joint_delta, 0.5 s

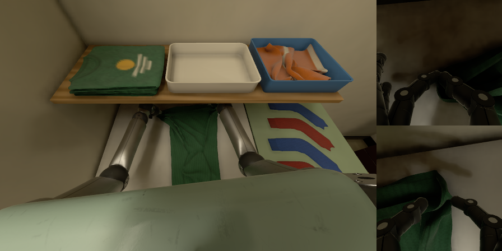R joints 20 6 -10 78 10 -72 101, 683 -262 812, 44 -14 -89, -20 -98 5, 31, tips 0 -25 145, 23 102 129, 0 24 147, -23 102 129. L joints 21 4 -17 72 -5 -62 98, 692 157 780, 50 -2 -86, -21 -97 -11, 0, tips 0 7 144, 23 -78 145, 0 -4 148, -23 -78 146. Torso joints 800. Base. Head -6 59. Camera 123 -8 1511, 51 -6 -86, -11 -99 0

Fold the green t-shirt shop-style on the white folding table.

R505507494492527499516501t500500500i500500500m500499500r500500500 L500500500500500500500501t500486494i500500499m500527484r500501500 B500500500
